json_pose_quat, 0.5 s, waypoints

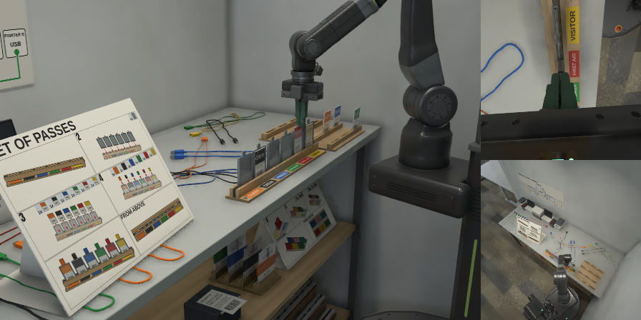R 317 259 1013, -1 3 -100, -96 -28 0, 1. Base. Camera -723 1481 1413, 69 -65 -31, -69 -73 0
{"arm": {"position": [0.317, 0.259, 1.013], "rotation": [0.009, -0.798, 0.602, 0.010], "gripper": 0.001}, "base": [0.000, 0.000, 0.000]}

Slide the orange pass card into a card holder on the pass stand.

{"arm": {"position": [0.317, 0.259, 1.014], "rotation": [0.010, -0.796, 0.605, 0.010], "gripper": 0.028}, "base": [0.001, 0.000, 0.000]}
